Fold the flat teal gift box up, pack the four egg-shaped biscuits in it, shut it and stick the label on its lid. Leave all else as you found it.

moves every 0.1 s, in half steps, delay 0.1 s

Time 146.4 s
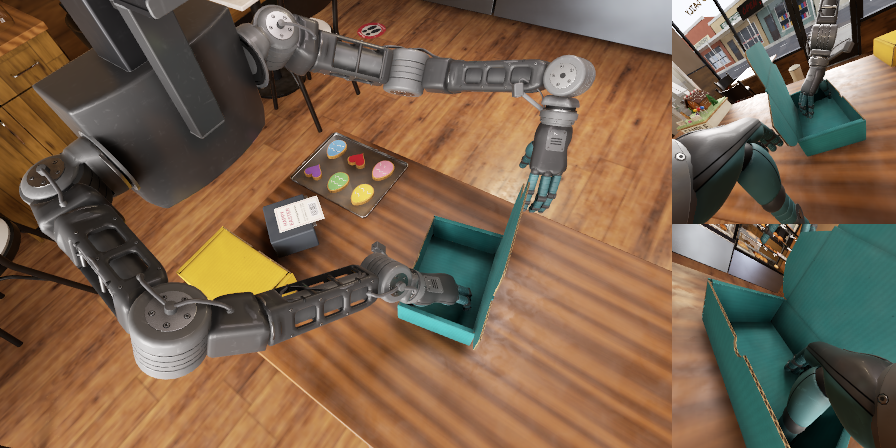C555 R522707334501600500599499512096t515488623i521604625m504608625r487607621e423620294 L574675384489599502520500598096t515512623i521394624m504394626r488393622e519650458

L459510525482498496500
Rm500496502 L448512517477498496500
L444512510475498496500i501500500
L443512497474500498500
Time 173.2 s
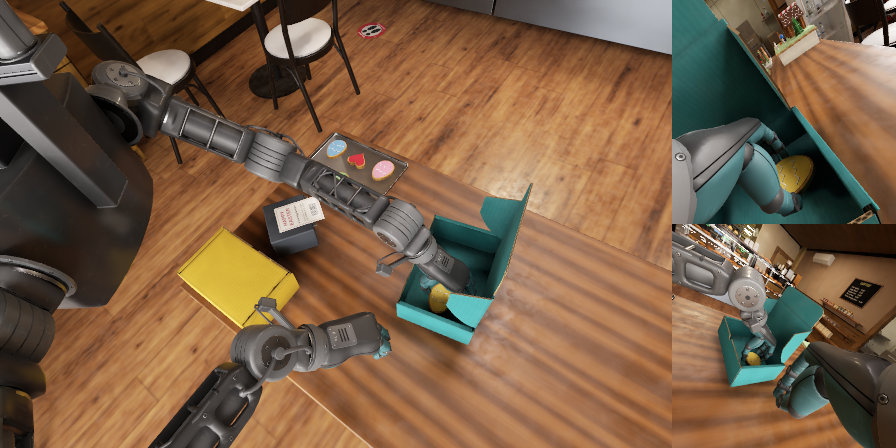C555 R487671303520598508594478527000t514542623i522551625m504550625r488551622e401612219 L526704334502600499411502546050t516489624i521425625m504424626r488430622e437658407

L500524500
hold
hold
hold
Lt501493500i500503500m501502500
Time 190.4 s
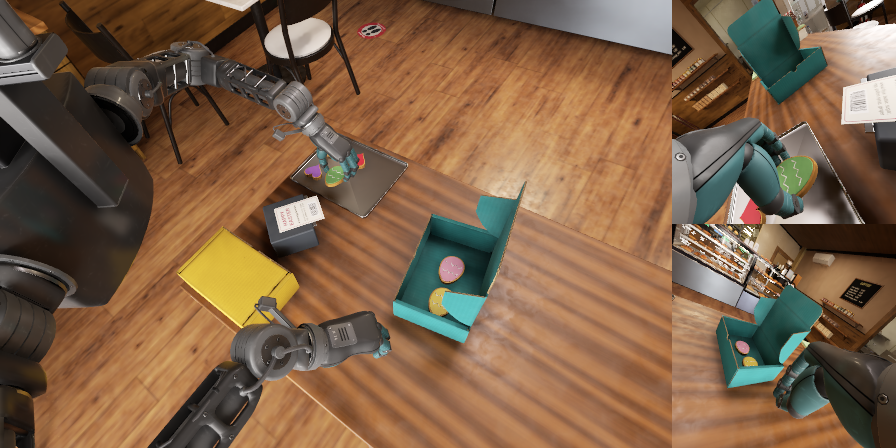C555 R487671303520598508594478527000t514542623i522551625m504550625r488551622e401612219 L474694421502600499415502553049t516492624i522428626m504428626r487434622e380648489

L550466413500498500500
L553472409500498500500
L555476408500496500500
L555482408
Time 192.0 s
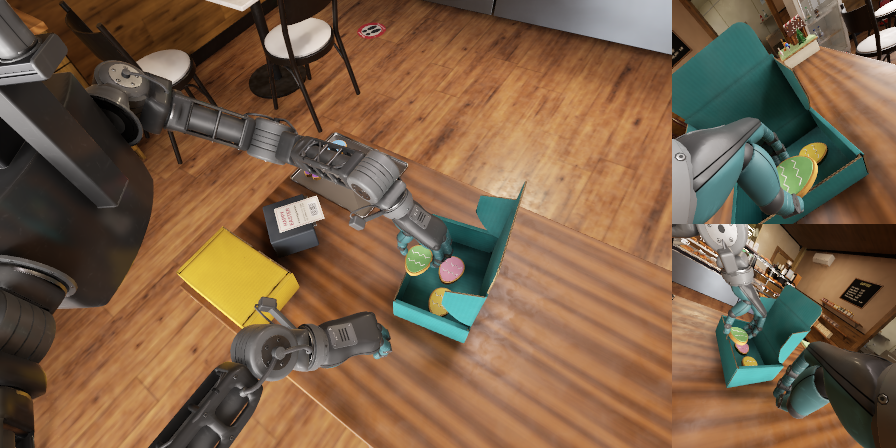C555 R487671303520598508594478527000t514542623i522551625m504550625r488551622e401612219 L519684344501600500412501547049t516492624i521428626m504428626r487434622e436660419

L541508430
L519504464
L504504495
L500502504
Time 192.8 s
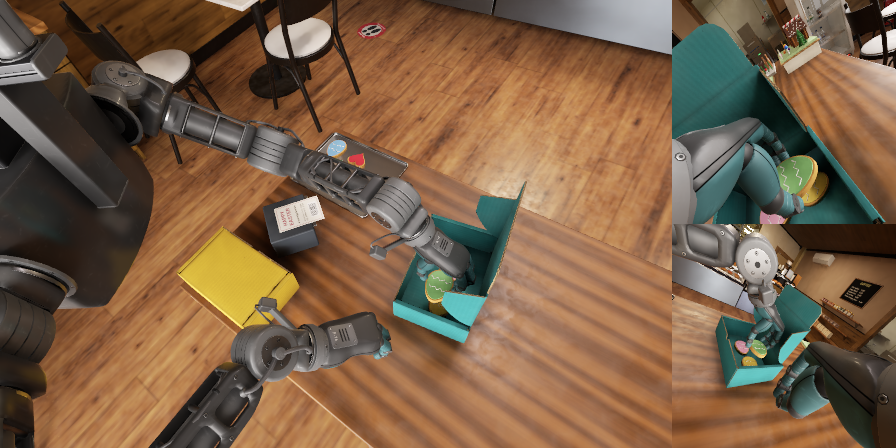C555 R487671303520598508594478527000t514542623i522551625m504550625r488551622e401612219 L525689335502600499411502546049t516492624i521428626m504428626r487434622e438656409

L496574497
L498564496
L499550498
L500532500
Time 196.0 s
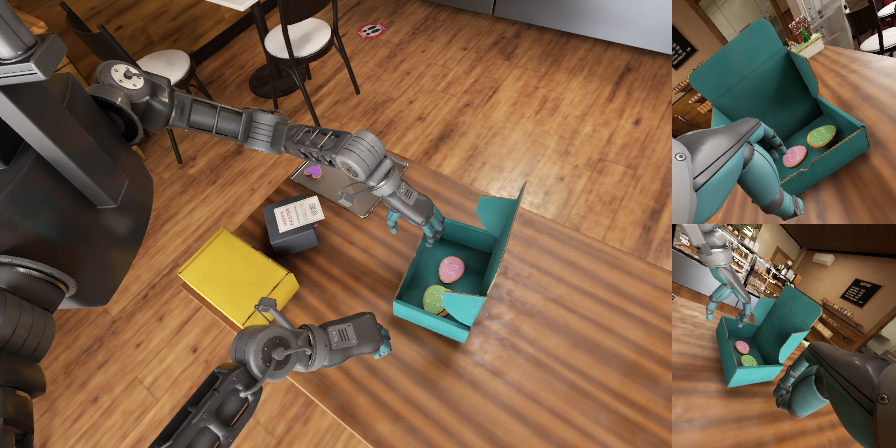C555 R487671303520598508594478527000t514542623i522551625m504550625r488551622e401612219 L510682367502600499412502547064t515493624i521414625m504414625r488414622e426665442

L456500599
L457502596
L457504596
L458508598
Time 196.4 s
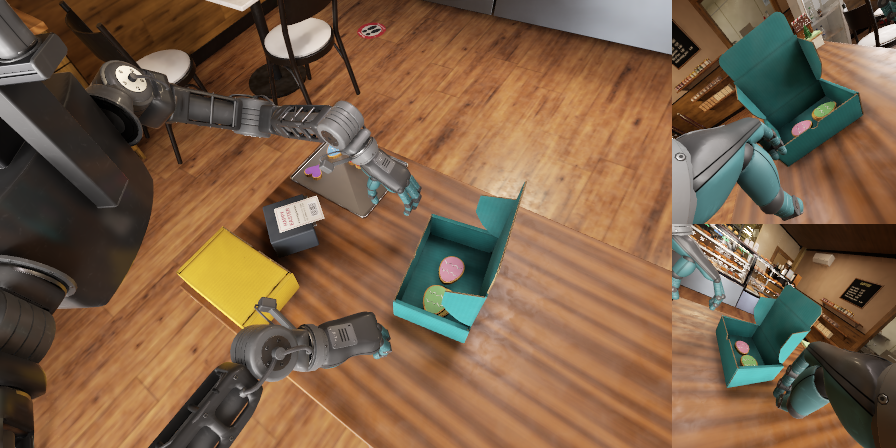C555 R487671303520598508594478527000t514542623i522551625m504550625r488551622e401612219 L501682388502600499412502547064t515493624i521414625m504414625r488414622e414665459

L458508598501502502500
L457510596
L457510596
L457514596
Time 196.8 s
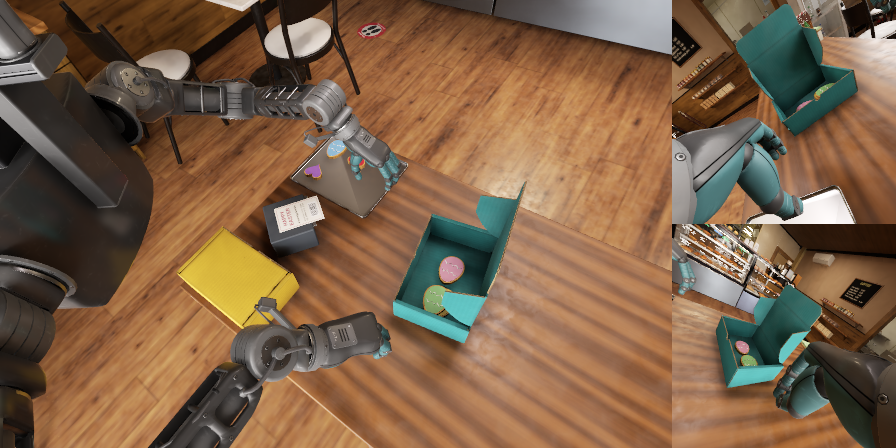C555 R487671303520598508594478527000t514542623i522551625m504550625r488551622e401612219 L492684408502600499412502548064t515493624i521414625m504414625r488414622e399660475

L458514598e420442571
L458516598500502500500e420432567
L459516596e422428557
L459518591e426434543
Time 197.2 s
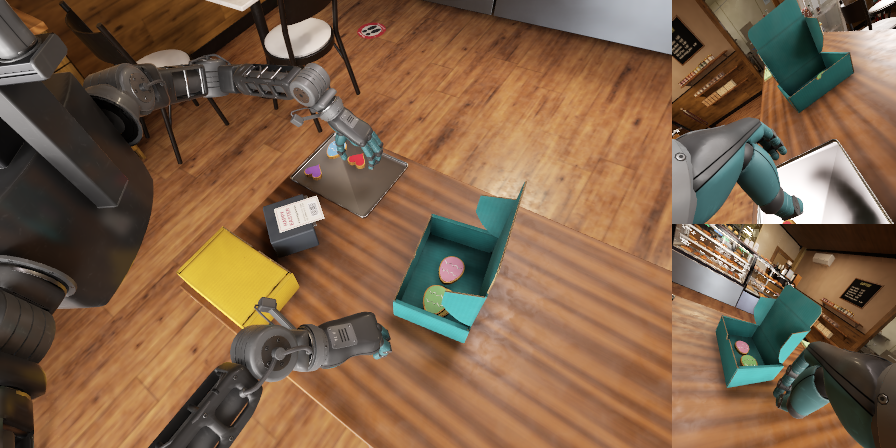C555 R487671303520598508594478527000t514542623i522551625m504550625r488551622e401612219 L483687429502600499413502548064t515493624i521414625m504414625r488414622e382647489

L460518590e426472520
L458522594e425506500
L456526595501500502500e424520489
L457530596
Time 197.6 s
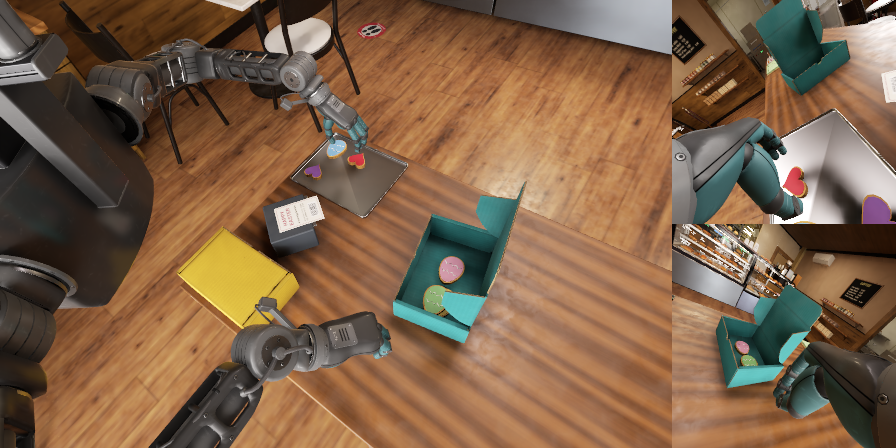C555 R487671303520598508594478527000t514542623i522551625m504550625r488551622e401612219 L475691449502600499413502549064t515493624i521414625m504414625r488414622e367645490

Ri499498499 L465528578
L482516542
hold
hold
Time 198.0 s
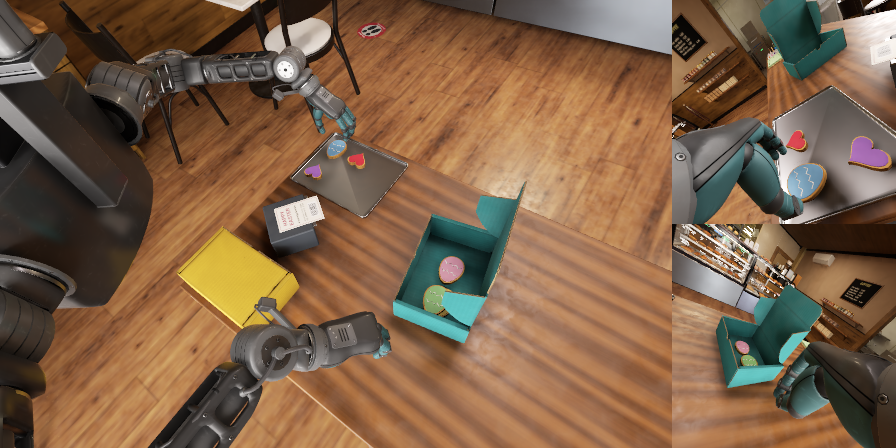C555 R486671303520598508594478527000t514542623i522551625m504550625r488551622e401612219 L469695462502600499413502549064t515493624i521414625m504414625r488414622e360648488

hold
hold
L499536494
L499568489
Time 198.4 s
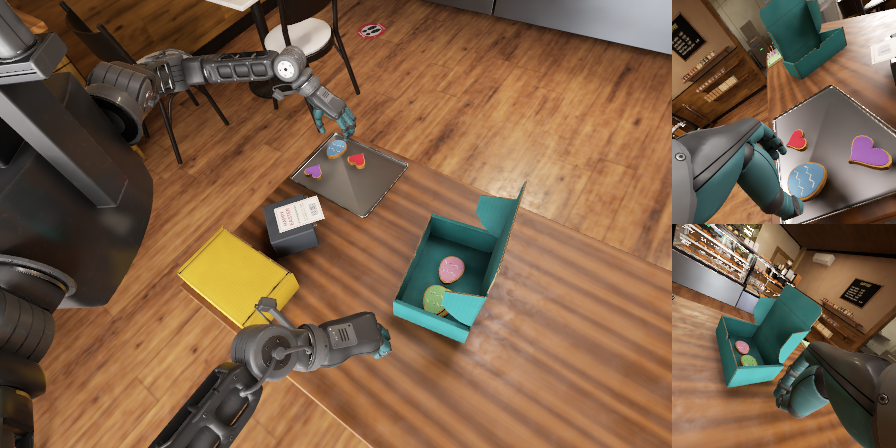C555 R487671303520598508594478527000t514542623i522551625m504550625r488551622e401612219 L469695461502600499413502549064t515493624i521414625m504414625r488414622e360648488

L499568489
L500546496
L500522500
L498510501t500499500
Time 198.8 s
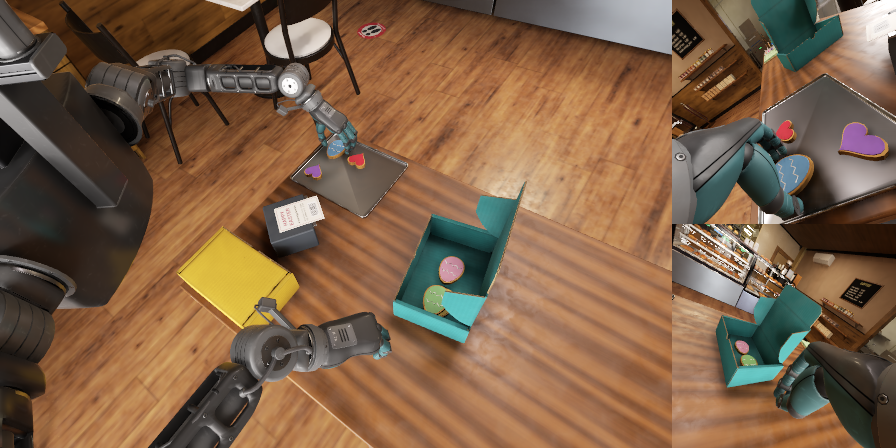C555 R487671303520598508594478527000t514542623i522551625m504550625r488551622e401611219 L469707460502600499413502549065t516494624i521414625m504414625r488414622e360650487

hold
Lt498498500
Lt498493500i500505500m500505500r500505500
Lt499494500
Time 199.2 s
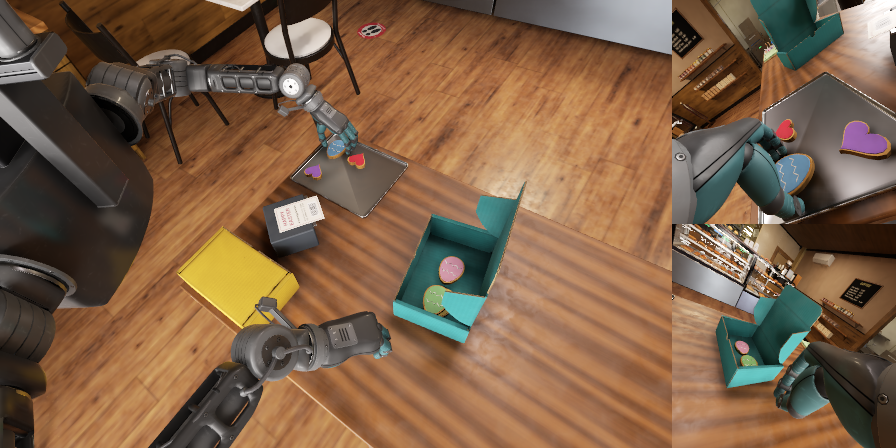C555 R487671303520598508594478527000t514542623i522551625m504550625r488551622e401612219 L469707460501600500413501549065t516494624i521414625m504414625r488414622e361650487

Li500505500m500505500r500505500
Ri500498500 Lt499494500i500505500m500505500r500505500
Li500505500m500505500r500505500
Li500505500m500505500r500505500
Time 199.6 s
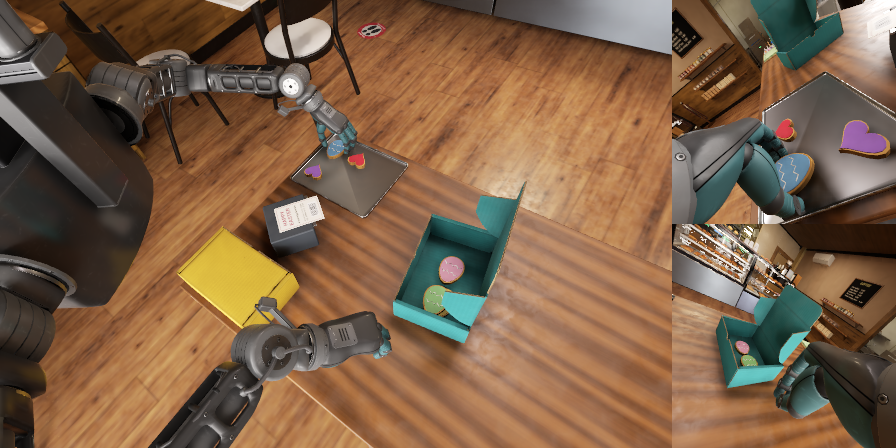C555 R487671303520598508594478527000t514542623i522551626m504550625r488551622e401612219 L469707460501600500413501549058t516493624i521420625m504420625r488421622e360650487

Lt499499500i500505500m500505500r500505500
Li500505500m500505500r500505500
Li500505500m500505500r500506500
Li500505500m500505500r500506500
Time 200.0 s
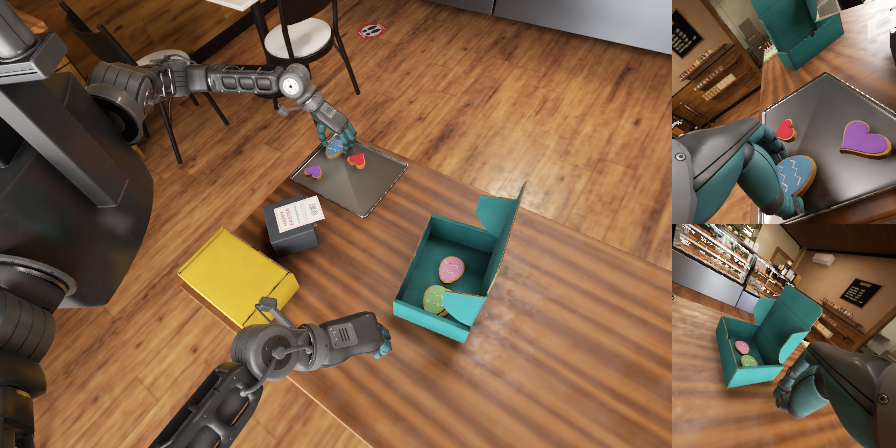C555 R487671303520598508594478527000t514542623i522551626m504550625r488551622e401612219 L469707460501600500413501549052t516493624i521425625m504426625r488428622e360650487

Li500505500m500499500r500506500
Lt499497501i500501500m500501500r500503500
Lt499492500i500503499m500502499
Lt500489500i500504499m500504499
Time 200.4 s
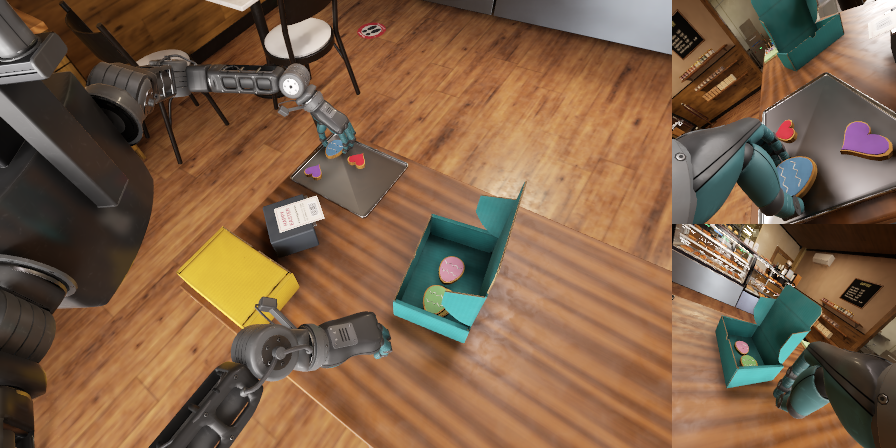C555 R487671303520598508594478527000t514542623i522551626m504550625r488551622e401612219 L469707460502600499413502549051t516493624i521427626m504427626r488434622e360650487

L496506500i500505499m500503499
L497482499m500503499
L499456494
L517434473m500504499
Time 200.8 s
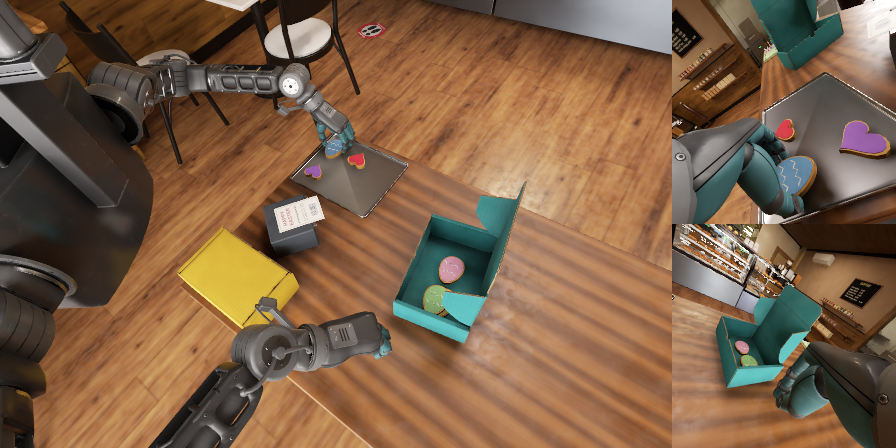C555 R487671302520598508594478527000t514542623i522551626m504550625r488551622e401612219 L469704460501600499413501549049t516491624i521427625m504427625r488434622e360649488

L535430447
L552442424
L556458415
L552472417e580510493
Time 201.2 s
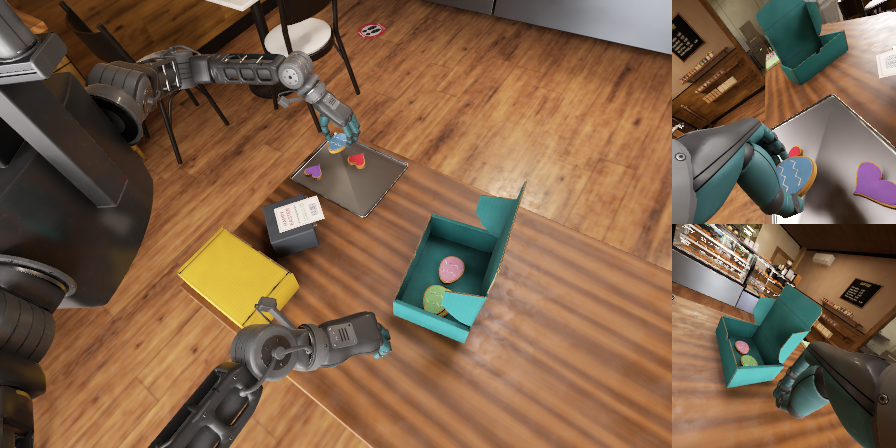C555 R487671303520598508594478527000t514542623i522551626m504550625r488551622e401612219 L477692448501600500413501549049t516491624i521427625m504427625r488434622e373644491

L552478419e574544473
L553484414497498499500e577558458
L557484409e583558448
L561484407
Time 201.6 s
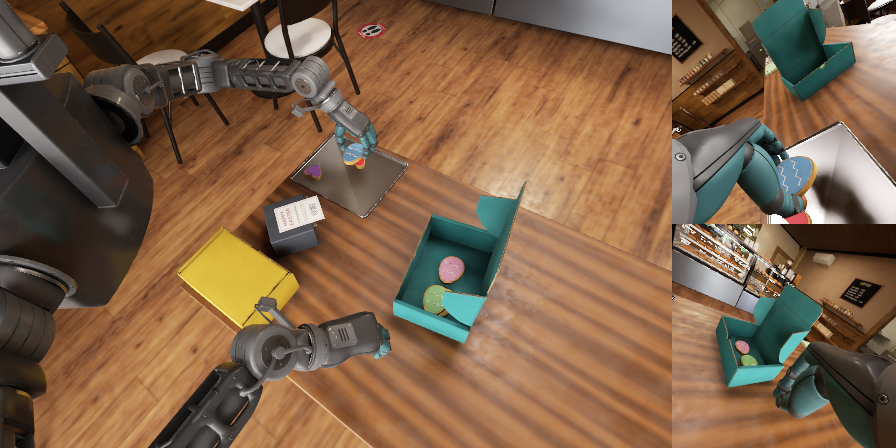C555 R487671303520598508594479527000t514542623i522551626m504550625r488551622e401612219 L487688430501600499412501548049t516491624i521427625m504427625r488434622e390655483

L561486407
L560488406
L558492407
L558494407499498498500
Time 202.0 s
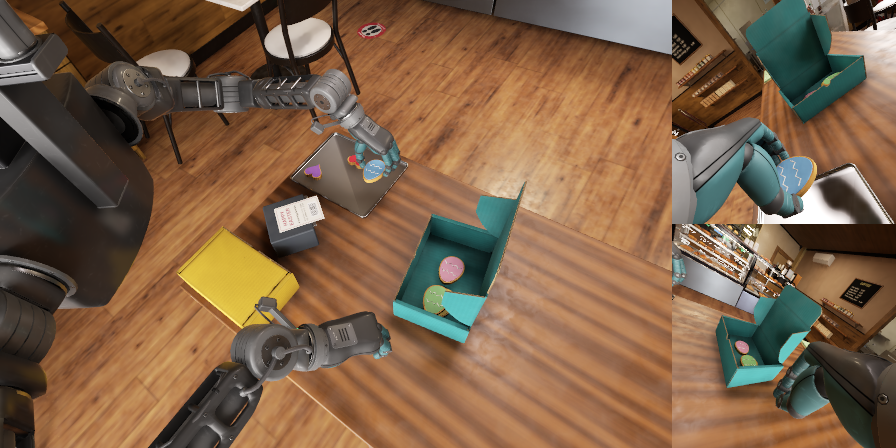C555 R487671303520598508594478527000t514542623i522551626m504550625r488551622e401612219 L500685410501600499412501548049t516491624i521427625m504427625r488434622e408662468

L559494408
L559496408
L561496407
L560498406
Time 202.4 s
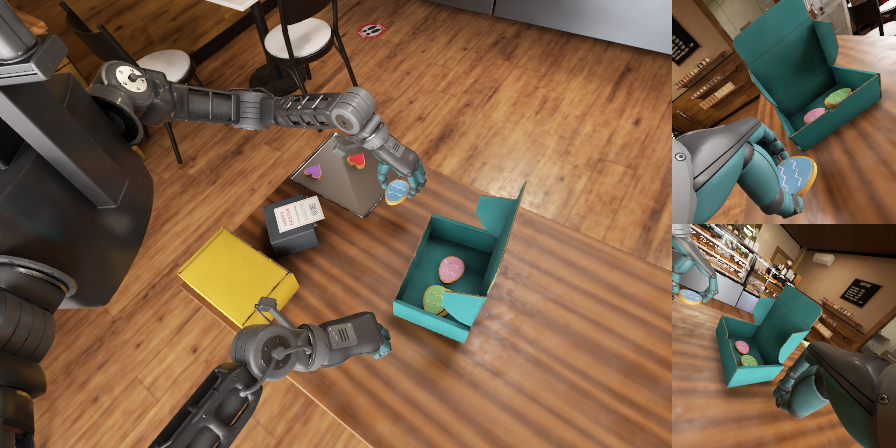C555 R487671303520598508594478527000t514542623i522551626m504550625r488551622e401612219 L513684390501600499412502547049t516491624i521427625m504427625r488434622e423663451

L558500407500498500500
L558502407
L558504407
L558506407
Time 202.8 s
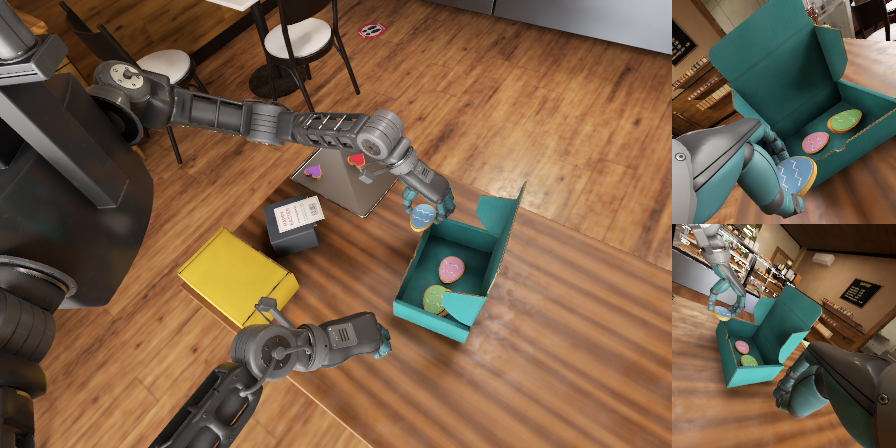C555 R487671303520598508594478527000t514542623i522551626m504550625r488551622e401612219 L525684370501600499412501547049t516491624i521427625m504427625r488434622e435659432

L559508408
L541506434
L519504472
Rt500502500
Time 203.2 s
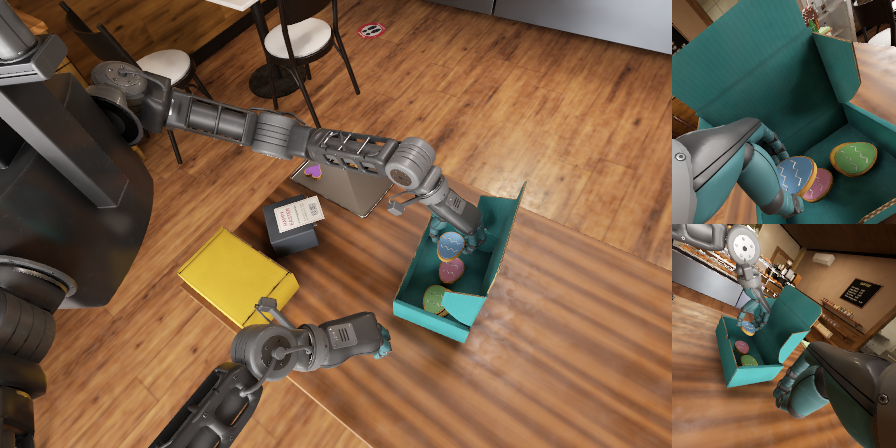C555 R487671302520598508594478527000t514542623i522551626m504550625r488551622e401612219 L535685354501600499412501547049t516491624i521427625m504427625r488434622e441653418

hold
hold
Rt501502499i499498499
L500500500
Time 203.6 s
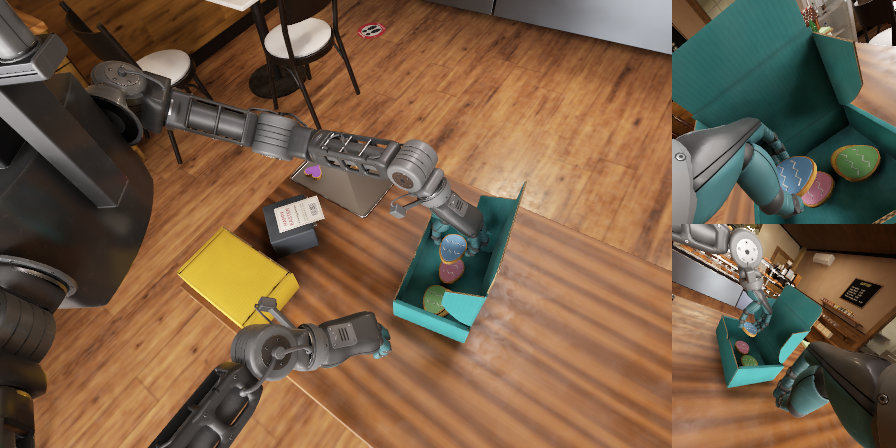C555 R487671303520598508594478527000t514542624i522551626m504550625r488551622e401612219 L535685355501600499411502547049t516491624i521427625m504427625r488434622e441653418

hold
L502498499
L502498499
hold
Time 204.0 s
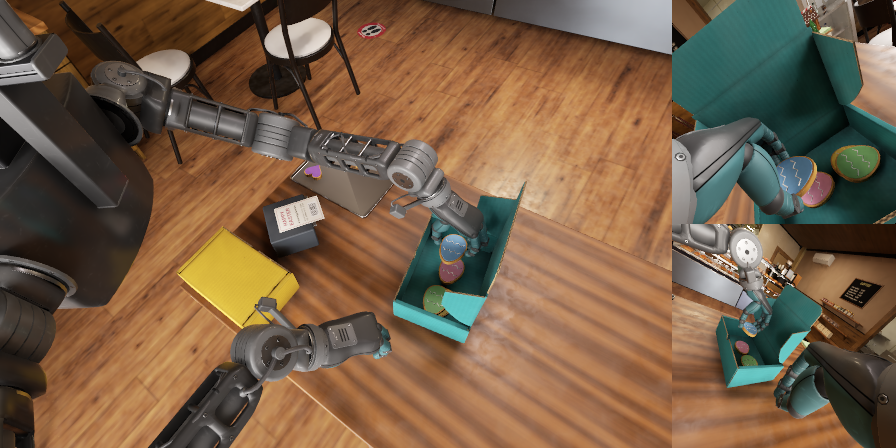C555 R487671303520598508594478527000t514542623i521551626m504550625r488551622e401612219 L535685354501600499411502546049t516491624i521427625m504427625r488434622e441653418

hold
L500530500
L502558499
L502574499
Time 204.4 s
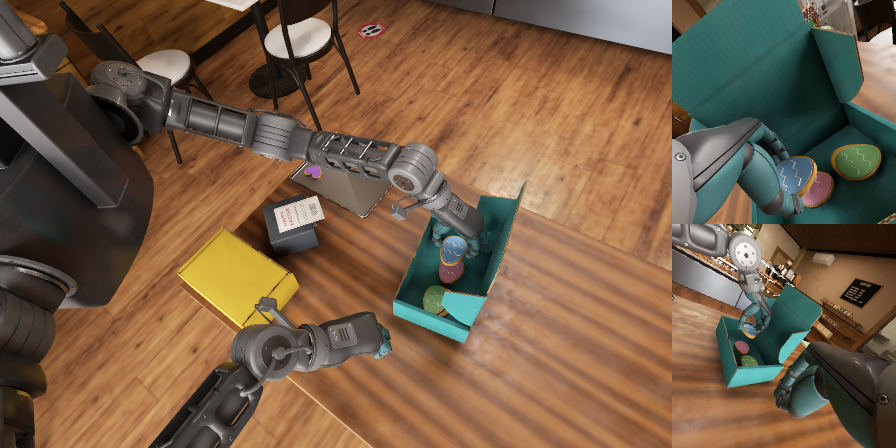C555 R487671303520598508594478527000t514542623i521551626m504550625r488551622e401612219 L535691354501600499412502547049t516491624i521427625m504427625r488434622e440655418

L503570501
L503558501m500503500
L500544500
L499522498
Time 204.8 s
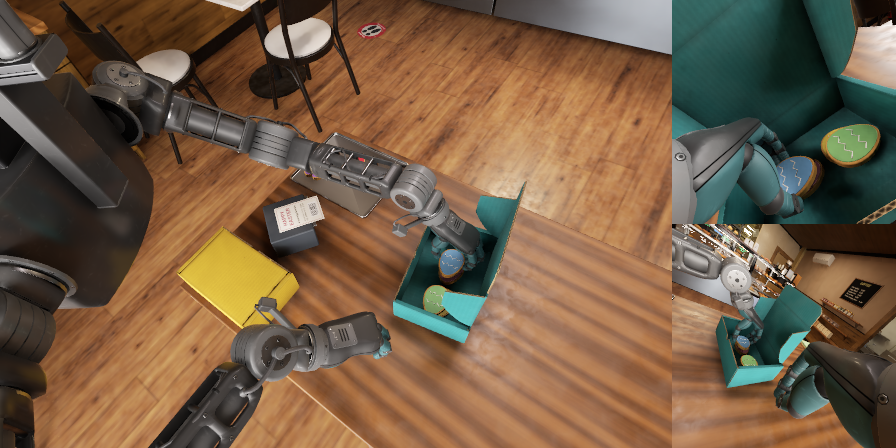C555 R487671303520598508594478527000t514542623i521551626m504550625r488551622e401612219 L536703355501600499412502547049t516491624i521427625m504427626r488434622e438658416

hold
Ri500498499 L500504500
hold
hold
R508506482500486500500 Lt500493500i500504500m500502500
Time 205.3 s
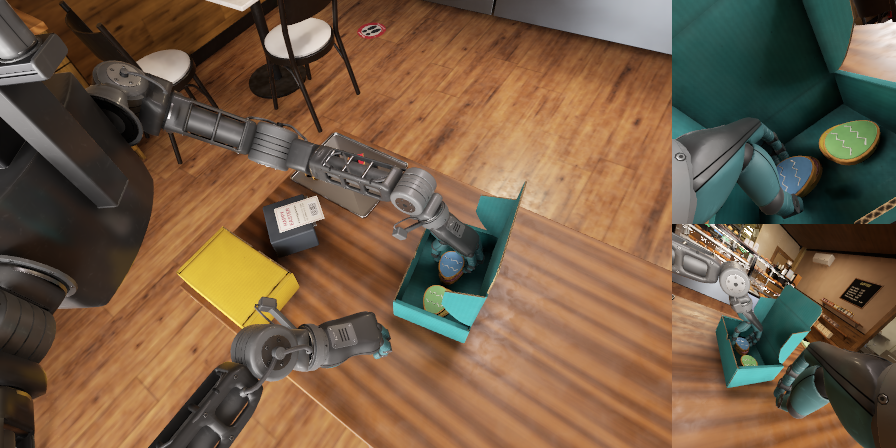C555 R487671303520598508594478527000t514542623i522551625m504550625r488551622e401612219 L536704354502600499412502547049t516491624i521427625m504427626r488434622e438658415

R517512464501472497500 L500500500t500498500i500501500m500501500
R522512454502464495500 L499480498t500501500i500499500m500499500r500499500
R523512455502464495500 L496456497499498498500t500503500i500497500m500497500r500496500
R523510458503468496500 L485436490496496493500t500505500i500495500m500495500r500494500
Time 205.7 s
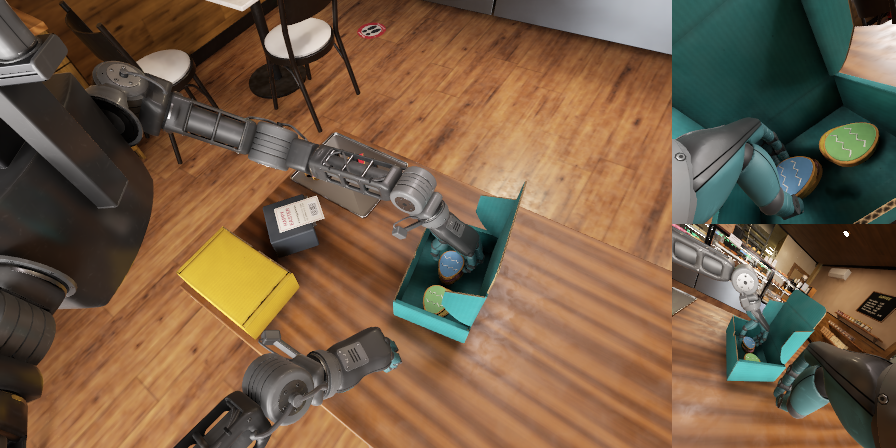C555 R490674295520597513585476548000t514542623i522551625m504550625r488551622e396611216 L535700354502600499411502546053t516493624i521425626m504426626r488432622e438657416

R520510462503470496500 L472432481493494488500t500506500i500488500m500487500r500481500
R518510463501472497500 L460438472494494485500t500501500i500490500m500489499
R518510463500472496500 L455442468494494485500t500496500
R519510464500472496500 L454442461492494486500e483518511
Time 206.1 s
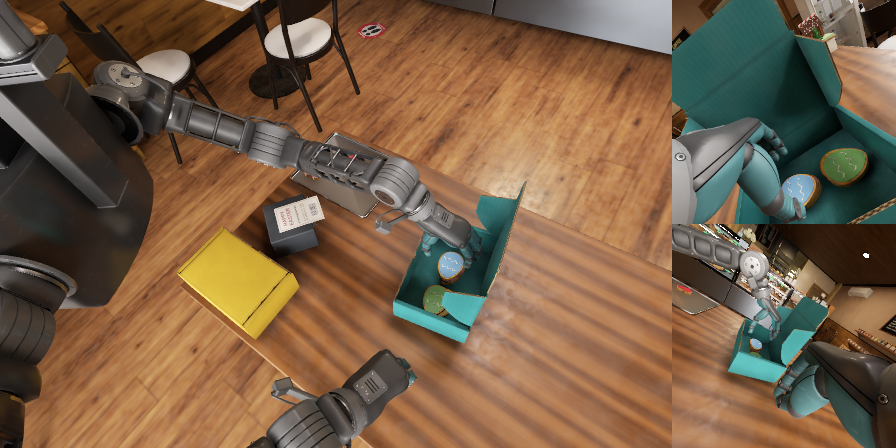C555 R495676287519597518573474564000t514542623i522551625m504550625r488551622e395611216 L528687349512599495410513542067t516496624i521414626m504414625r488414622e435662420

R520512462503468496500 L448438460491492484500e492508518
R524512460503466496500 L442436457492492481500e497502520
R523512458503464496500 L440434453493492479500m500501500e494506506
R524512457503464496500 L439434451493492479500e492510489
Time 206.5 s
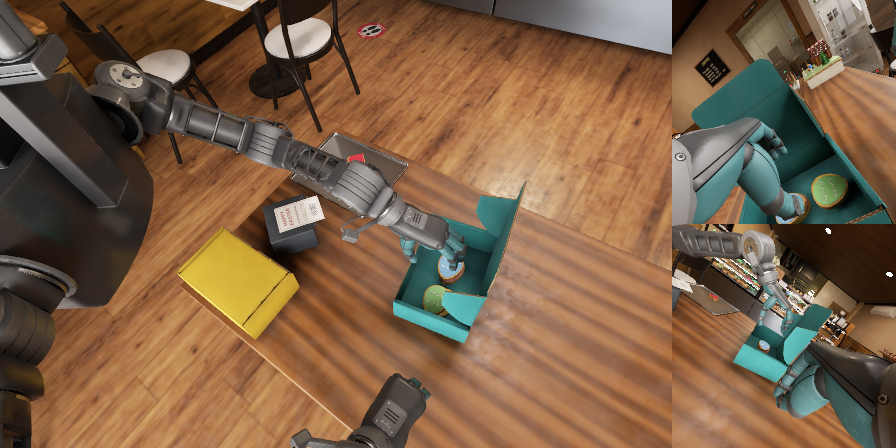C555 R499679278515596524555472578000t514542623i522551625m504550625r488551622e399616218 L517673340526596490411528536064t516493624i521414626m504413625r488413622e433664423

R523512455504464495500 L438434449492492481500
R524514457504464495500 L439436451492492481500
R524512457503464496500 L442434452494492481500
R526512456501464497500e560532543 L442434452493492479500
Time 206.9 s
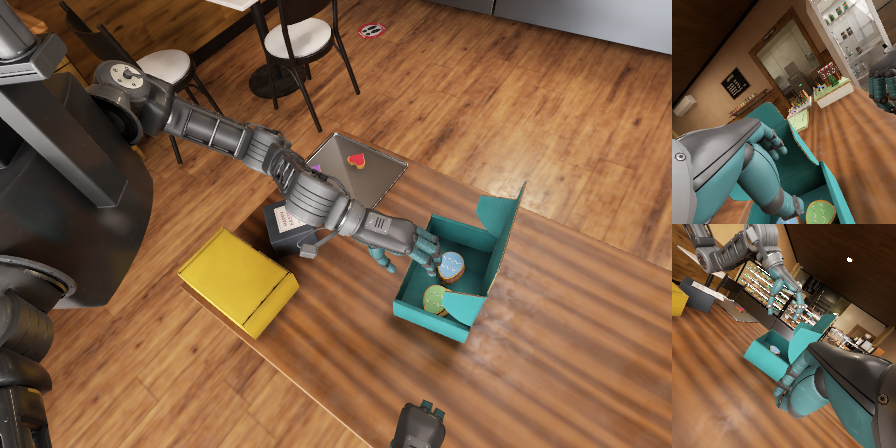C555 R504681269511595530532468589000t514542623i522551625m504550625r488551622e408621223 L505659329540591487414542528064t516493624i521414626m504414625r488413622e431666418

R525514454502466499500e566538553 L441434450493492479500
R523516458504468498500e569534563 L444440456494492481500
R513510474502480499500e547518545 L464460472
R504502491500492500500
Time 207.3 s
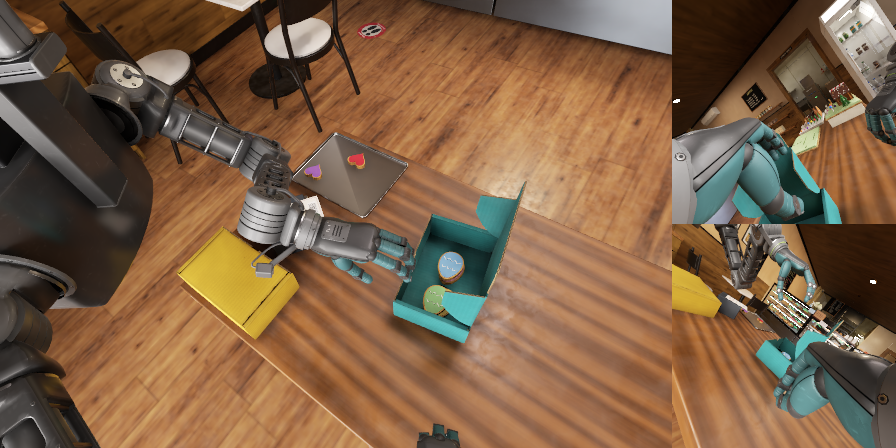C555 R508684262505594535512465593000t514542623i522551625m504550625r488551622e421628234 L495647321552584485419554522064t516493624i521414626m504414625r488413622e431666410

L499498498500500500500
R499500498
hold
L501502502 B501500500
B504505497
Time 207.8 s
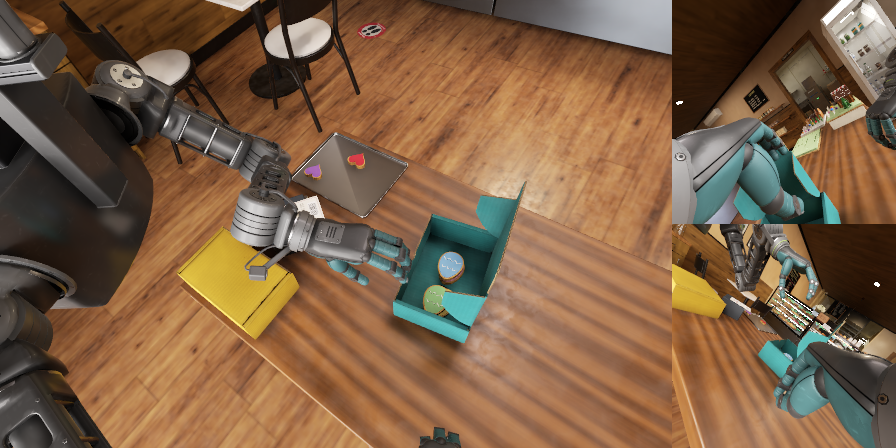C555 R508684262504594534511465593000t514542623i522551625m504550625r488551622e421628234 L494646320552584485419554522064t516493624i521414626m504414625r488413622e431666410

B510514492
B518525486
B525535481
B530543476
